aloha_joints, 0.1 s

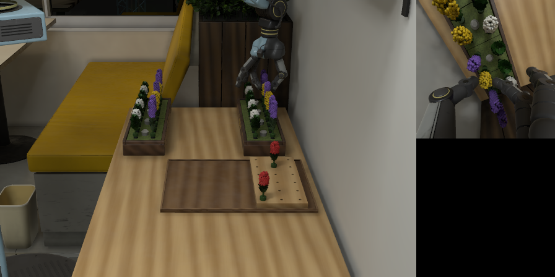R joints 19 78 27 52 -30 56 -118, 936 -112 152, -1 2 -100, -55 83 2, 27, tips 0 -27 176, 30 94 176, 0 24 178, -30 95 176. Torso joints 747. Base. Camera -223 -1707 780, 46 80 -39, 87 -50 0
[0.328, 1.353, 0.464, 0.915, -0.528, 0.981, -2.058, 0.18, 0.000, -0.027, 0.176, 0.030, 0.094, 0.176, 0.000, 0.024, 0.178, -0.030, 0.095, 0.176, 0.747, 0.000, 0.000, 0.000]

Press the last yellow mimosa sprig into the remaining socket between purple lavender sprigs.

[0.328, 1.353, 0.464, 0.914, -0.527, 0.981, -2.058, 0.19, 0.000, -0.028, 0.176, 0.030, 0.094, 0.176, 0.000, 0.025, 0.178, -0.030, 0.096, 0.176, 0.747, 0.000, 0.000, 0.000]
